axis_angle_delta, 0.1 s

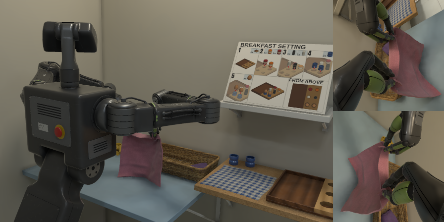R 494 -11 248, 18 -7 -98, 40 92 0, 0, tips 14 37 124, 21 52 126, 5 51 127, -13 47 121, -28 49 109. L 494 124 247, 17 7 -98, -44 90 -1, 0, tips 15 -35 125, 21 -52 126, 4 -49 127, -13 -47 122, -28 -49 110. Base. Camera -708 -872 707, 81 53 -23, 55 -83 2

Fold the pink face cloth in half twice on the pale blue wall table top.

right position: -2.9 -0.1 -2.2; rotation: 0.22 0.98 0.00 1.5; thumb: 0.5 3.5 -1.8; index: -0.2 -2.0 -1.0; middle: 0.0 -1.4 -0.7; ring: 0.0 0.0 0.0; little: 0.0 0.1 0.0
left position: -2.9 -0.1 -2.2; rotation: -0.23 0.97 0.00 1.2; gripper: 0.0; thumb: 0.5 -3.7 -1.8; index: -0.2 2.3 -1.1; middle: 0.1 1.2 -0.6; ring: 0.0 0.0 0.0; little: 0.0 -0.1 0.0
base: 0.0 0.0 0.0
